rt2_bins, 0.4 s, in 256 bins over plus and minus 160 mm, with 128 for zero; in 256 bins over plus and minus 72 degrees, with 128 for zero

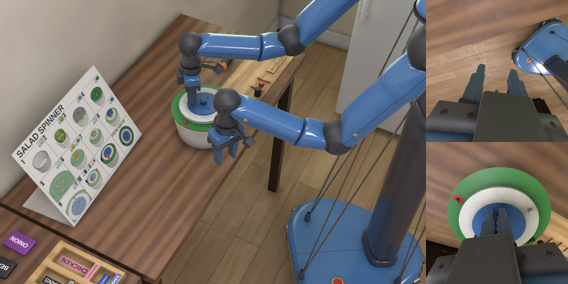R 628 -160 156, 0 0 -100, 7 -100 0, 8. L 541 117 177, 0 0 -100, -86 -51 0, 41. Base. Camera 651 1219 1458, -5 -67 -74, -100 6 0

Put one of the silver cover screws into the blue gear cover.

0 128 128 122 128 128 128 255 128 128 128 128 128 128 144 128 128 128
